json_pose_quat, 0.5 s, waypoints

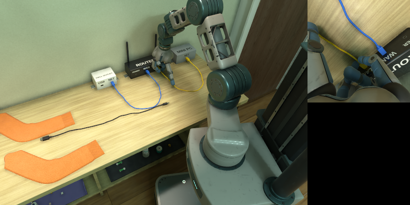R 176 -588 784, 5 -14 -99, 36 -92 15, 84, tips 0 -126 135, 10 0 158, 0 -23 98, -11 0 158. Base. Camera 371 372 1551, -12 -68 -73, -99 14 2
{"arm": {"position": [0.176, -0.588, 0.784], "rotation": [0.076, 0.980, 0.183, 0.012], "gripper": 0.084, "thumb": [0.000, -0.126, 0.135], "index": [0.010, 0.000, 0.158], "middle": [0.000, -0.023, 0.098], "ring": [-0.011, 0.000, 0.158]}, "base": [0.000, 0.000, 0.000]}

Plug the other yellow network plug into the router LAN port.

{"arm": {"position": [0.175, -0.588, 0.783], "rotation": [0.074, 0.980, 0.183, 0.011], "gripper": 0.083, "index": [0.023, 0.000, 0.157], "ring": [-0.024, 0.000, 0.157]}}
